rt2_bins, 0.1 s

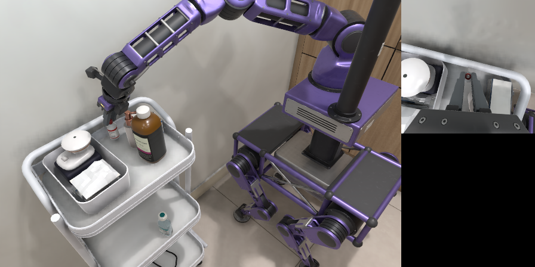R 402 624 856, 50 9 -86, 17 -99 -1, 14. Camera -287 850 1404, 55 -47 -69, -68 -73 -5

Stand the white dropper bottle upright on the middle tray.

0 126 128 136 128 128 128 255
